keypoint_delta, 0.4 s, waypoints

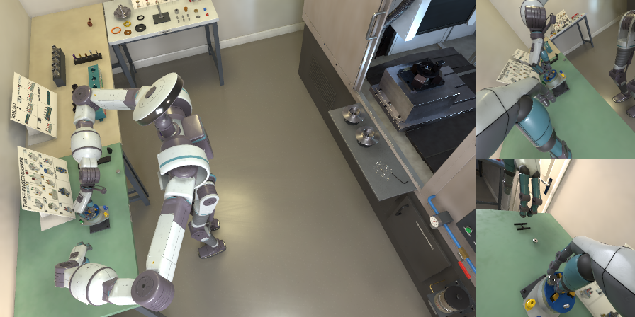R -849 1648 726, 1 100 -1, -68 0 -73, 0, tips 6 45 154, 38 70 156, 9 55 88. L -781 1611 466, -1 100 0, 34 0 -94, 108, tips 22 6 153, 30 -122 155, 6 -122 155. Base. Camera 1805, -4 84 53, 100 5 0

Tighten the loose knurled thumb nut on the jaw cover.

R500501501t512501499i492497498m500500500 L500500500499500504502500496t500500500i500500500m500500500 B500500500
